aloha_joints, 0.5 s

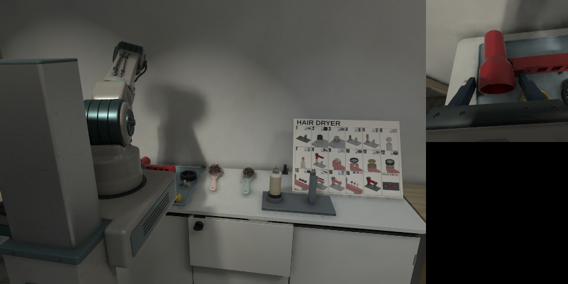R joints -14 64 18 121 30 -60 -16, 555 199 42, 77 2 -64, 2 -100 -1, 80. Torso joints 585. Base. Camera -568 -400 557, 93 20 -31, 21 -98 -2
[-0.245, 1.109, 0.314, 2.108, 0.531, -1.049, -0.271, 0.72, 0.585, 0.000, 0.000, 0.000]

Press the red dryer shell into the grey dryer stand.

[-0.247, 1.111, 0.314, 2.107, 0.532, -1.050, -0.271, 0.49, 0.585, 0.000, 0.000, 0.000]
